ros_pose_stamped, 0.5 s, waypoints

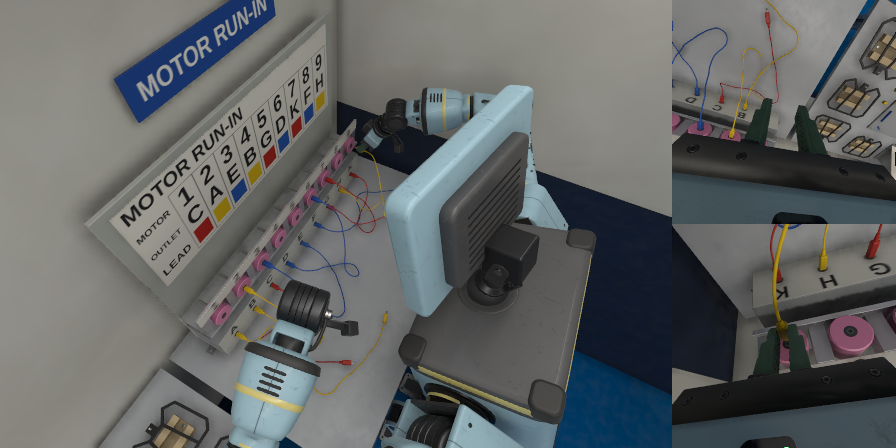R 567 -491 1008, 50 0 -86, 0 100 0, 12. L 362 203 1144, 10 2 -100, -15 99 0, 30. Base. Camera 186 370 1910, 28 -49 -83, -87 -49 -1
right_pose: {position: {x: 0.5671, y: -0.4915, z: 1.0077}, orientation: {x: 0.001, y: 0.965, z: 0.001, w: 0.261}}
right_gripper: {position: 0.0119}
left_pose: {position: {x: 0.3616, y: 0.2034, z: 1.1442}, orientation: {x: -0.073, y: 0.996, z: 0.005, w: 0.049}}
left_gripper: {position: 0.0299}
base: {forward: 0.0000, left: 0.0000, turn_left: 0.000}

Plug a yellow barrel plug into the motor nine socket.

right_pose: {position: {x: 0.5668, y: -0.4921, z: 1.0060}, orientation: {x: 0.000, y: 0.965, z: 0.001, w: 0.261}}
right_gripper: {position: 0.0000}
left_pose: {position: {x: 0.3619, y: 0.2035, z: 1.1440}, orientation: {x: -0.073, y: 0.996, z: 0.005, w: 0.048}}
base: {forward: 0.0002, left: 0.0000, turn_left: 0.000}
